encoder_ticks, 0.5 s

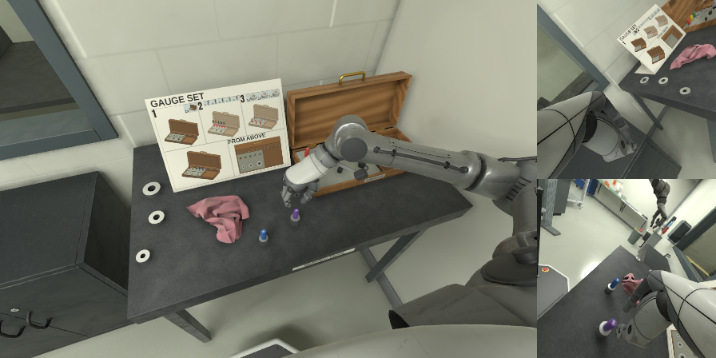R joints 27 64 -39 126 88 -61 -37, 472 -218 105, 1 3 -100, 2 100 3, 12, tips 15 31 134, 16 71 136, 7 47 80, -11 44 71. L joints -32 90 13 130 73 -36 11, 450 471 190, 3 -2 -100, -91 42 -3, 0, tips 17 -39 135, 17 -61 136, 7 -47 80, -11 -44 71. Torso joints 836. Base. Head -18 50. Camera 127 -22 670, 61 -20 -77, -31 -95 0
2350,2778,1609,3486,3049,1350,1626,12,15,31,134,16,71,136,7,47,80,-11,44,71,1681,3076,2193,3528,2877,1641,2178,0,17,-39,135,17,-61,136,7,-47,80,-11,-44,71,836,0,0,2048,1844,2618

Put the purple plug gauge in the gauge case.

2352,2770,1601,3483,3052,1344,1614,12,15,30,134,16,71,136,7,47,80,-11,44,71,1680,3076,2193,3527,2878,1641,2178,0,16,-40,135,17,-61,136,7,-47,80,-11,-44,71,836,0,0,2048,1844,2618
